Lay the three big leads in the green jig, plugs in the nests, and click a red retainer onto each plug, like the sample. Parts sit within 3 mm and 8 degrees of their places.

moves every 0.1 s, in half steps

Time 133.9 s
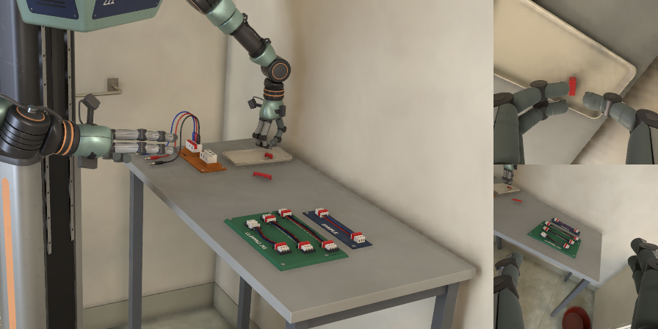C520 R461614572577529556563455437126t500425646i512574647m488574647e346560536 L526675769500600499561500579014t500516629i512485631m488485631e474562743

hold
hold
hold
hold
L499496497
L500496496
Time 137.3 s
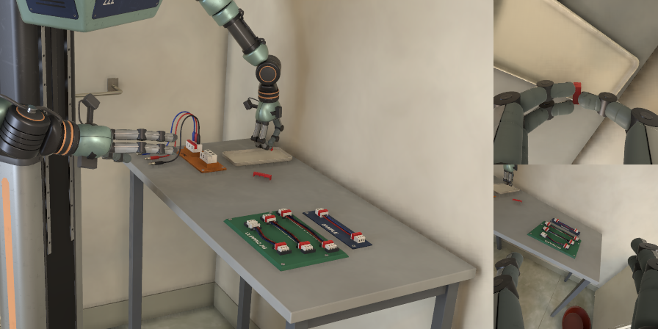C520 R461614572577529556563455437126t500425646i512574647m488574647e346560536 L525673764509599513559484579003t500511629i512491631m488491631e471554748

L494486450517488482500t500494496i500505497
L496486447513486482500
L493486436511484481500t500493496i500506497m500505497
L492486426510480478500
L491488419506478478500t500492495i500507496m500506496
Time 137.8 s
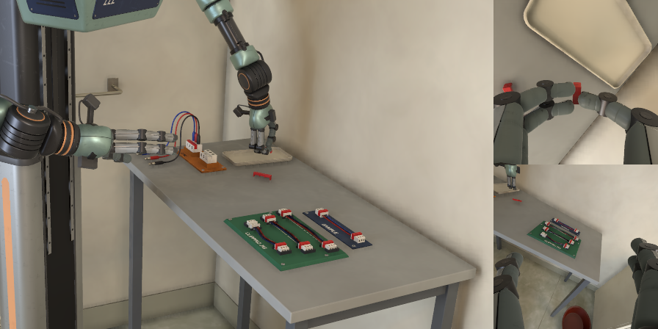C520 R461614572577529556563455437126t500425646i512574647m488574647e346560536 L523670747523594526543466584003t500511630i512491631m488491631e468549750

L492488401498476480500
L491488384489474482500t500491494i500508496m500507496
L489488374482472483500
L489490371478472485500
L489494374476474489500
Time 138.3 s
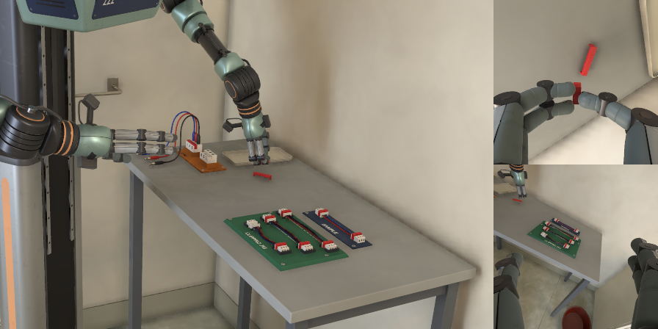C520 R461614572577529556563455437126t500425646i512574647m488574647e346560536 L521667716531593521516473595003t500511630i512491631m488491631e454563744

L489496374475474491500
L490498372473474491500
L489498374471474490500
L488500376470474492500
L489502374467472497500
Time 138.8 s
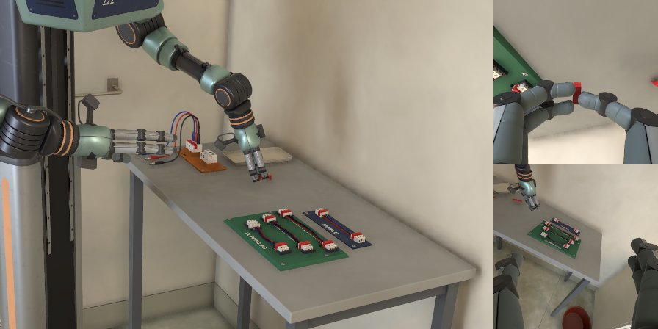C520 R461614572577529556563455437126t500425646i512574647m488574647e346560536 L518667686535593507494495600003t500511630i512491631m488491631e436583723

L489504374466472503500
L490506377469470510500
L492512378477466524500
L495514389486468536500
L498516407496472539500
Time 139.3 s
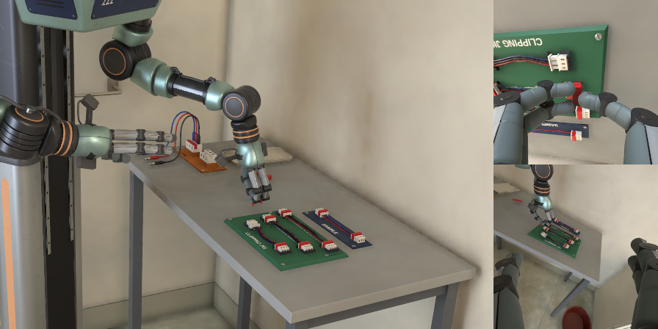C520 R461614571577529556563455437126t500425646i512574647m488574647e346560536 L516669650518598494461513591003t500511630i512491631m488491631e433598690

L500518436504476537500
L500522463507484527500
L500524479508492518500
L497516494
L500504500501498503500
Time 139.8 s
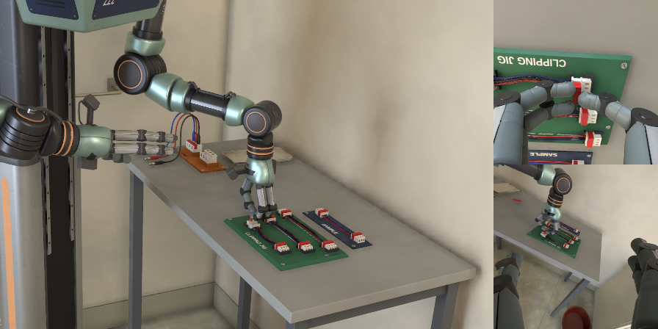C520 R461614571577529556563455437126t500425646i512574647m488574647e346560536 L515674643500600500451500587003t500511630i512491631m488491631e444602674

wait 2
L499500502
hold
L499502502
L500502504
hold
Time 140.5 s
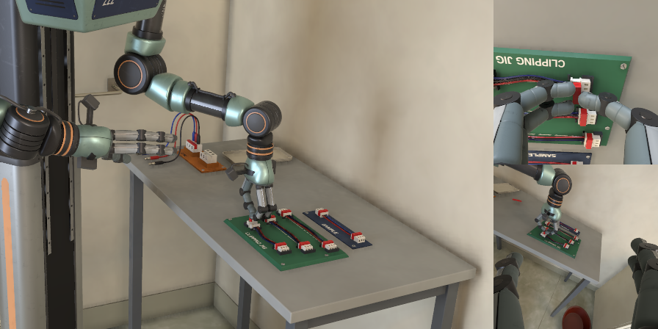C520 R461614571577529556563455437126t500425646i512574647m488574647e346560536 L515675643500600500450500587003t500511630i512491631m488491631e444602675

hold
hold
L500502500
L499506497500498500500
L499508497t500490494i500509495
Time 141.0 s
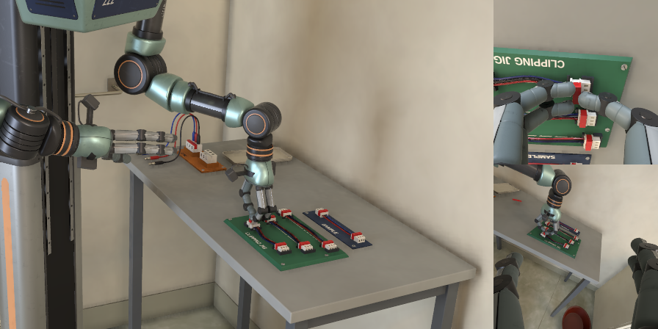C520 R461614571577529556563455437126t500425646i512574647m488574647e346560536 L515676643500600500449500586003t500511630i512491631m488491631e444602675

L500510500
L502510501
L502510501
L499508502
L499504502
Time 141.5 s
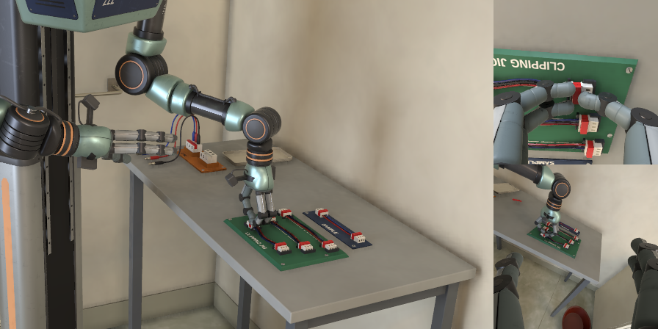C520 R461614571577529556563455437126t500425646i512574647m488574647e346560536 L515678643500600500449500586003t500511630i512491631m488491631e445602674

hold
hold
L499504502
L499508502t500485490i500512492m500511494
L499512502500498500500t500482487i500515490m500514492
L499516502
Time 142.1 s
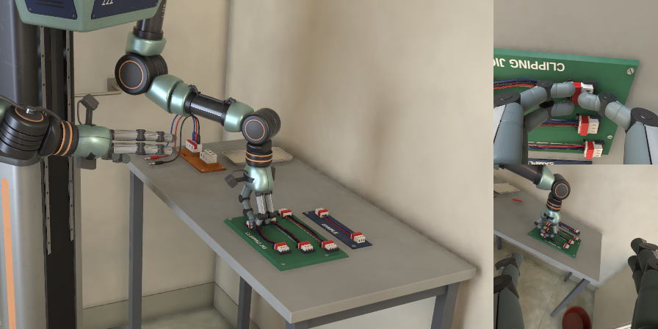C520 R461614571577529556563455437126t500425646i512574647m488574647e346560536 L515679643500600500449500586003t500511629i512491631m488491631e445602674

L499514502500500500500
L499514502i500515491m500515491
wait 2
L499506502
L499500502t500486491i500512494m500512494
L499500502t500495497i500504498m500504498
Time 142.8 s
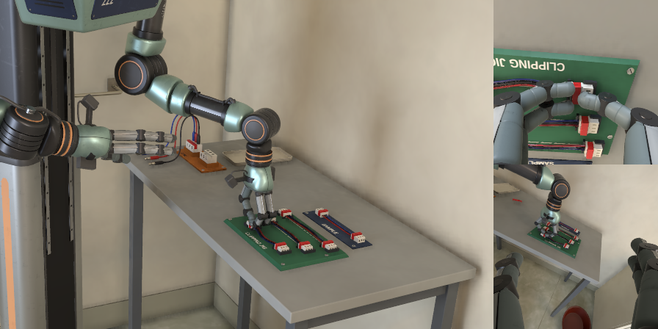C520 R461614571577529556563455437126t500425646i512574647m488574647e346560536 L515679643500600500449500586003t500511630i512491631m488491631e445602674

L499500502t500501500i500499500m500499500
Lt500503500i500498500m500498500
Lt500504500i500496500m500496500
Lt500505500i500495500m500495500
Lt500503500i500495500
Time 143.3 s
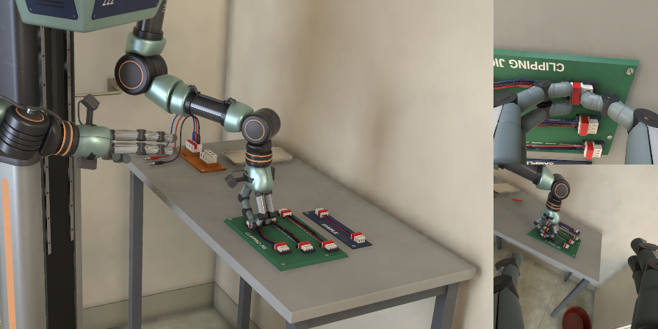C520 R461614571577529556563455437126t500425646i512574647m488574647e346560536 L515679643500600500449500586008t500514630i512489631m488489631e444602674

Li500497500m500497500
hold
hold
L500498500
L500488500
L501474503t500503500i500496500m500497500
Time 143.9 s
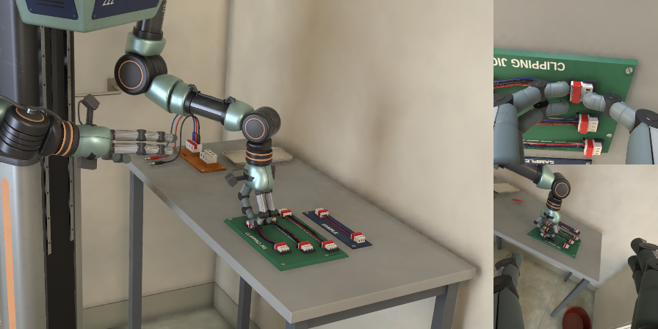C520 R461614571577529556563455437126t500425646i512574647m488574647e346560536 L515677643500600500449500586014t500516630i512485631m488485631e444602674

L506456506499500497500t500512501i500488500m500488500
L512442511499500495500t500518502i500483501m500482501
L519432520496502491500m500485501
L526426527495504485500i500491501
L531426527494504483500t500503499
